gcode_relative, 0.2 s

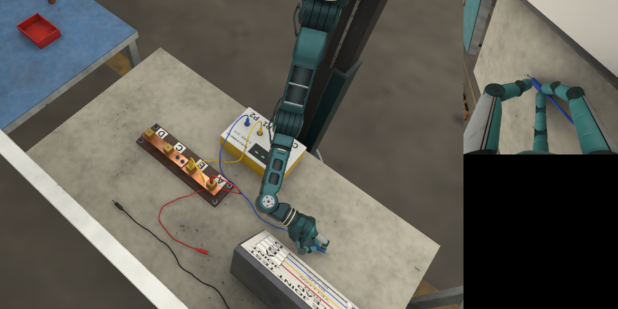R 442 401 23, -13 64 -75, 16 -74 -66, 14, tips 0 -25 152, 9 5 150, -9 5 150. Base. Camera 876 351 1228, -36 -28 -89, -67 74 4

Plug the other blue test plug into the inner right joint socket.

G91 G1 X0.1 Y-0.1 Z13.9 A0.0 B0.0 C0.0 S0.0
